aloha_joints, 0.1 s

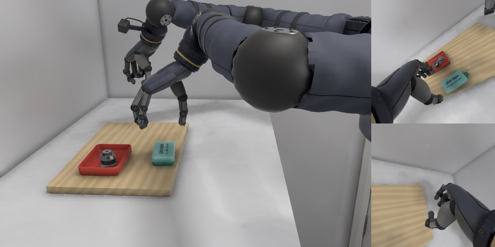R joints 99 49 -90 85 62 -92 80, 631 -356 146, -4 4 -100, 68 -73 -6, 21, tips 17 22 107, 17 72 108, 6 44 74, -10 40 66, -21 39 59. L joints 94 3 -86 87 58 -88 81, 551 -107 126, 0 -1 -100, -100 6 0, 67, tips 15 -6 124, 21 -88 125, 4 -87 125, -13 -88 122, -28 -90 109. Torso joints 569. Base. Camera 501 610 372, 0 -94 -34, -100 1 -3
[1.646, 0.051, -1.501, 1.524, 1.004, -1.535, 1.409, 0.69, 0.015, -0.006, 0.124, 0.021, -0.088, 0.125, 0.004, -0.087, 0.125, -0.013, -0.088, 0.122, -0.028, -0.090, 0.109, 1.734, 0.863, -1.579, 1.484, 1.088, -1.604, 1.393, 0.22, 0.017, 0.022, 0.107, 0.017, 0.072, 0.108, 0.006, 0.044, 0.074, -0.010, 0.040, 0.066, -0.021, 0.039, 0.059, 0.569, 0.000, 0.000, 0.000]

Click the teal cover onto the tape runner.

[1.668, 0.095, -1.473, 1.564, 1.034, -1.562, 1.389, 0.70, 0.015, -0.006, 0.124, 0.021, -0.088, 0.125, 0.004, -0.087, 0.125, -0.013, -0.089, 0.122, -0.028, -0.090, 0.109, 1.734, 0.864, -1.579, 1.484, 1.087, -1.604, 1.393, 0.23, 0.016, 0.021, 0.107, 0.016, 0.072, 0.108, 0.006, 0.044, 0.074, -0.010, 0.040, 0.066, -0.022, 0.039, 0.059, 0.569, 0.000, 0.000, 0.000]
